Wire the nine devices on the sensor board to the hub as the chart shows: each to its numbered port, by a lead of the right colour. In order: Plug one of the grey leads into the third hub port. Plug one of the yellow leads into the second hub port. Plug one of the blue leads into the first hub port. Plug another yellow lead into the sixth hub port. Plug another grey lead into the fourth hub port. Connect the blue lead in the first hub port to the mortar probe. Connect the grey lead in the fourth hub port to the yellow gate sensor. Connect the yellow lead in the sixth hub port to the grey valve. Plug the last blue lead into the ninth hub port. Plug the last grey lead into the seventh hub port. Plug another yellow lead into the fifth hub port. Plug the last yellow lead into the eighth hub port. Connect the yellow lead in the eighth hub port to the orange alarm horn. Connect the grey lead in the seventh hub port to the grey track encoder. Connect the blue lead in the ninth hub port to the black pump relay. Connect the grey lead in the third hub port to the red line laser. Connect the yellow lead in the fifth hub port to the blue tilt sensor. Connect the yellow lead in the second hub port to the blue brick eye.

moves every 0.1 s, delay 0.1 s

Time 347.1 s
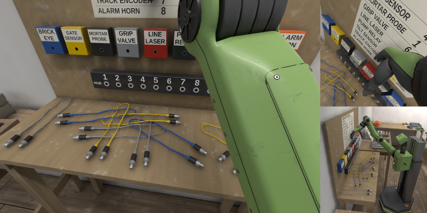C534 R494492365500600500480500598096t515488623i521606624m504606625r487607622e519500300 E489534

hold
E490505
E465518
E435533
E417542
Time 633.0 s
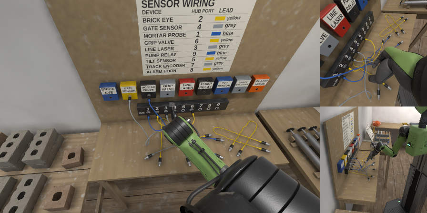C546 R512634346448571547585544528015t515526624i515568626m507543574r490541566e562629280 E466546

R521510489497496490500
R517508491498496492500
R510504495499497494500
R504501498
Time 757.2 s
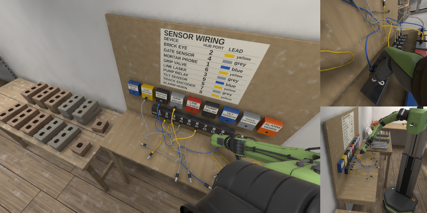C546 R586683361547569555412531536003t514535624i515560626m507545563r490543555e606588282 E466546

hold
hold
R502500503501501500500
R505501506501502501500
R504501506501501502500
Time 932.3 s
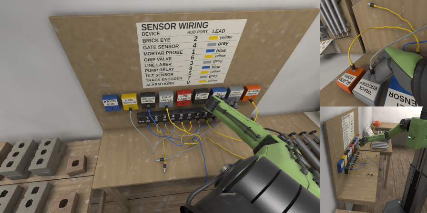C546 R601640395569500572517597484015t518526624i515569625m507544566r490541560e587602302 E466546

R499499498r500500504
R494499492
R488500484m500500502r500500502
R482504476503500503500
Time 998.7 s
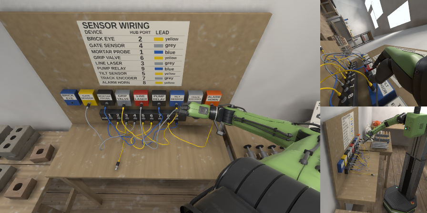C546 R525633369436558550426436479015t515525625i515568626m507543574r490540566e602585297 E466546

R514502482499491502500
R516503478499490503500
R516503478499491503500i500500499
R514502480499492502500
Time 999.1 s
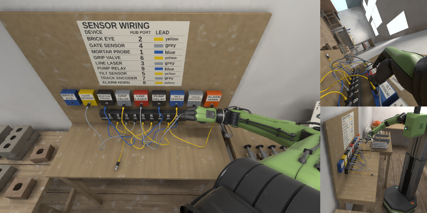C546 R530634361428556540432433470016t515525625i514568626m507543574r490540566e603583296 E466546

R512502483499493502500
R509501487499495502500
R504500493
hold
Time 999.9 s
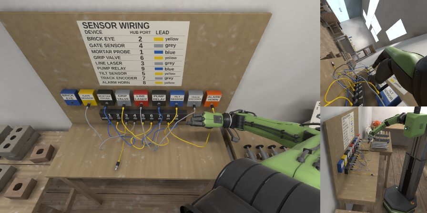C546 R535635354423554532437431465015t515525625i515568625m507544574r490540566e604582295 E466546

hold
R502504494496500500500
R505509488491500500500
R508514482487501500500
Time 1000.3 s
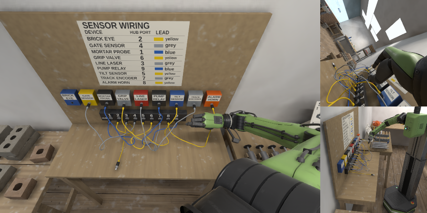C546 R536637351423556529437429470015t515525625i515568625m507544574r490540566e604582294 E466546

R510517477485501500500
R511519473483501500500
R511519472482502500500
R511519471482502500500
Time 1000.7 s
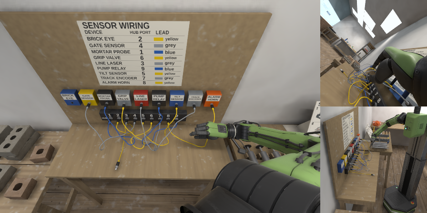C546 R540644342423561518436424486015t515525625i515568625m507544574r490540566e605584290 E466546

R512518471483502500500
R512518470483503499500
R512518469482503499500
R512517468482504499500
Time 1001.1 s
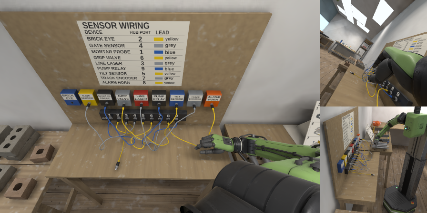C546 R546652328424565504436424510015t515525625i515568625m507544574r490540566e607586283 E466546

R512516469483504499500
R511514471485504498500
R510512474487504498500
R508510479489504498500
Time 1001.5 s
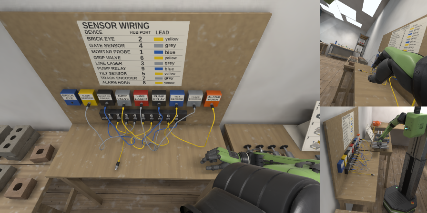C546 R551659315425566493436430532015t515525625i515568625m507544574r490540566e609586276 E466546

R506507484491503499500
R503504491495501499500
R501501497
hold
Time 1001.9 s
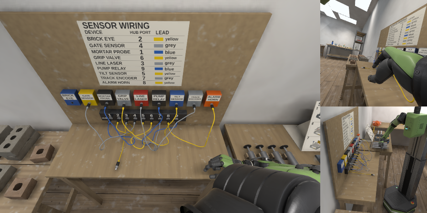C546 R553662309426566489436435541015t515525625i515568625m507544574r490540566e610586271 E466546

R500500500500500500500
hold
B500500504
B500500511
B500500520
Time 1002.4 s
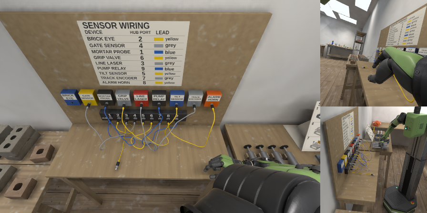C546 R553662309426566489436435541015t515525625i515568625m507544574r490540566e610586271 E466546

R498500501 B500500529
B500500537
B500500544
B500500551
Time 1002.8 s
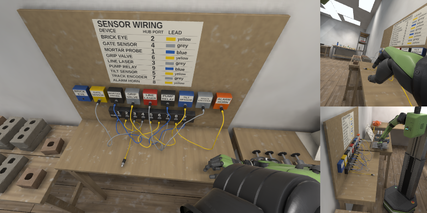C546 R553662309426566489436435541015t515525625i515568625m507544574r490540566e610586271 E466546

R500499500 B500500557
B500500563
B500500569
R499500500 B500500573
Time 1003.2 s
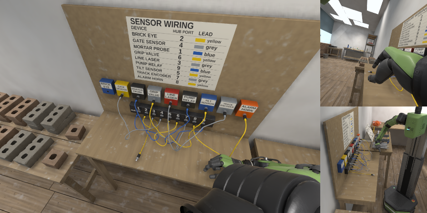C546 R553662309426566489436435541015t515525625i515568625m507544574r490540566e610586271 E466546

B500500576
R499499500 B500500579
B500500581
B500500582
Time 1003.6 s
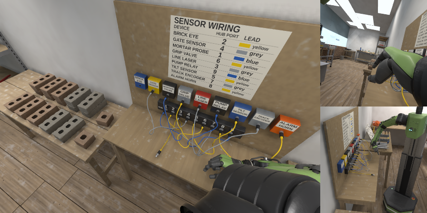C546 R553661309426566489436435541015t515525625i515568625m507544574r490540566e608586275 E466546

R499500500 B500500583
B500500583
B500500581
B500500578
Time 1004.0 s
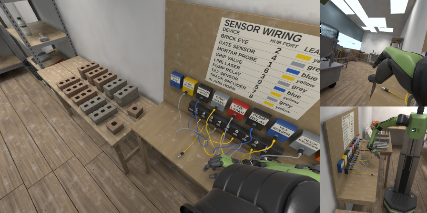C546 R553662309426566489436435541015t515525625i515568625m507544574r490540566e610586271 E466546

B500500575
B500500572
B500500567
B500500561
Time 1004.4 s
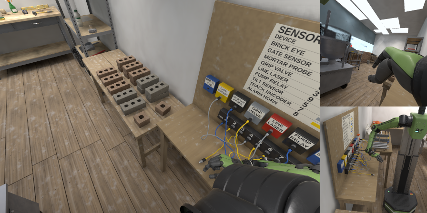C546 R553662309426566489436435541015t515525625i515568625m507544574r490540566e610586271 E466546

B500500555
R501500499 B500500549
B500500541
B500500534
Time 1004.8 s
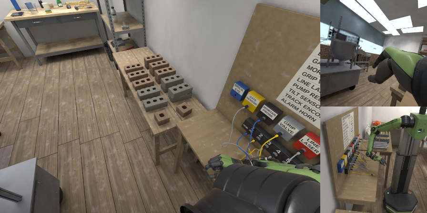C546 R553662309426566489436435541015t515525625i515568625m507544574r490540566e610586271 E466546

B500500526
B500500518
R501500499 B500500509
hold
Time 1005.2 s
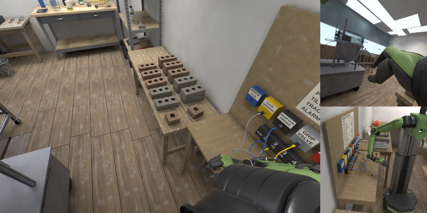C546 R553662309426566489436435541015t515525625i515568625m507544574r490540566e610586271 E466546

hold
hold
hold
R505503500497501498500
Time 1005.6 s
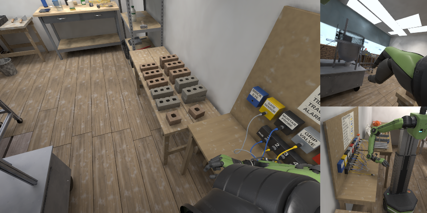C546 R553662309426566489436435541015t515525625i515568625m507544574r490540566e610586271 E466546

R512507500493503496500
R519510501490505495500
R522512501488507494500
R524514500487507492500
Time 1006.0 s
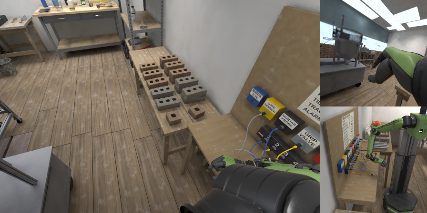C546 R560665309429569485435444552015t515525625i515568625m507544574r490540566e611585271 E466546

R525514500486508491500
R526513501487509492500
R525513501487509492500
R524513500487509491500
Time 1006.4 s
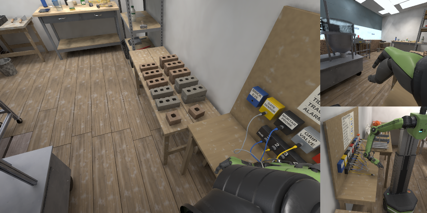C546 R571671309436574479437465569015t515525625i515568625m507544574r490540566e611584271 E466546

R524513501488510491500
R524513502489511492500
R523513503490512492500
R522513504491512492500
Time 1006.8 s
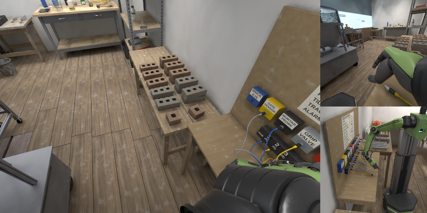C546 R580676310441577475444484581015t515525625i515568625m507544574r490540566e612583271 E466546

R522514504491513493500
R520514505492514494500
R517513506494514495500
R514511508495513496500
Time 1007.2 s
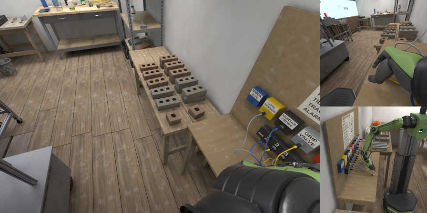C546 R590682311444579476461500592015t515525625i515568625m507544574r490540566e611584270 E466546

R512509508496511497500
R508506508497509498500
R506505506498507499500
R503503503
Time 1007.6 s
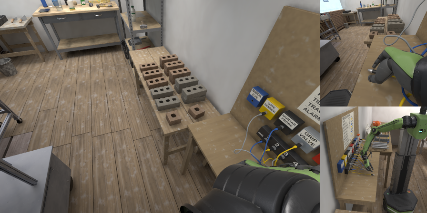C546 R595686315444580480477508597015t515525625i515568625m507544574r490540566e611586269 E466546

hold
R500500500
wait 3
R499500501
hold
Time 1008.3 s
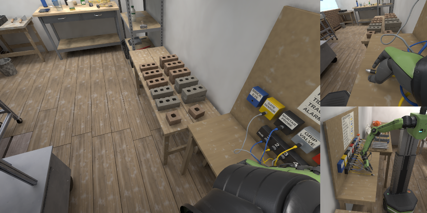C546 R596686316444581481480509598015t515525625i515568625m507544574r490540566e610587269 E466546

hold
hold
R498507506502502497500
R497514511504505495500
R495517509504506495500
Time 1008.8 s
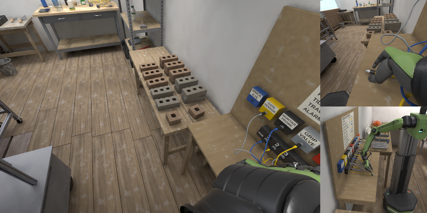C546 R595688318446582484482507598015t515525625i515568625m507544574r490540566e609589268 E466546

R494518505504505496500
R494516502504504497500
R496513499503503498500
R498507499
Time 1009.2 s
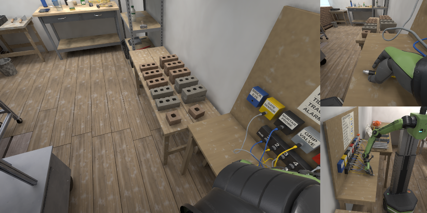C546 R593695320449585492489503599015t515525625i515568625m507544574r490540566e607594266 E466546

hold
R500502500t500504499i501499500
Rt500508498i501494499m500500498r500501498
Rt500513497i501490498m500500497r500500497
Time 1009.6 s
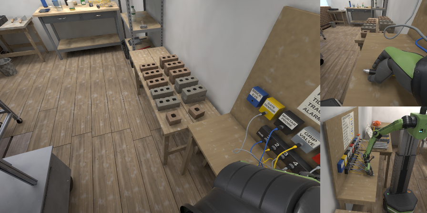C546 R593696320449586494490501600015t516525624i515568625m507544574r490540566e607595265 E466546

Rt500512497i501489497m500500497r500500497
Rt500506498i501493498m500500497r500500497
Rt499499501i500500501m500500497r500500497
Rt499494502i499505502m500500497r500500497
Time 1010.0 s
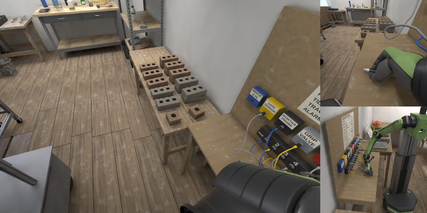C546 R593697320450586494490501600003t516535622i516562624m507544571r490540562e606595265 E466546

Rt500501500i500498500r500501498
R500501499t500512496i501489496m500500498
Rt502523491i503479491m500501498r500501499
Rm500500497r500501498
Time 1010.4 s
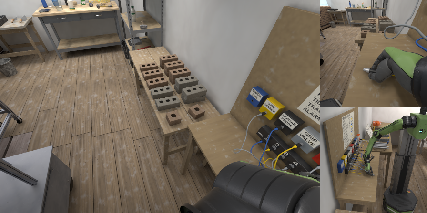C546 R593697320449586494490501600003t516534623i516561624m507544568r490541560e606595265 E466546

R500498499499499500500t502522491i504479491m500500497
R501493500498498501500i504478491m500500497r500501498
R501489501498497502500t501517494i503482494r500501498
R500487501497497502500t500509497i501490497m500501498
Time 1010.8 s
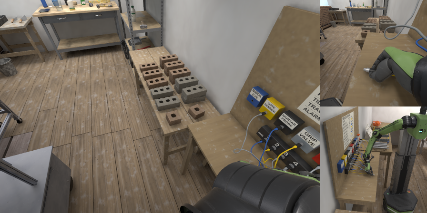C546 R593695320449586492489502599001t516536623i516560624m507544564r490542558e607594266 E466546

R499487500497497503500t500507498i501492498
R499488500497497503500
R500492500t500508498
Rt500510497i501490497
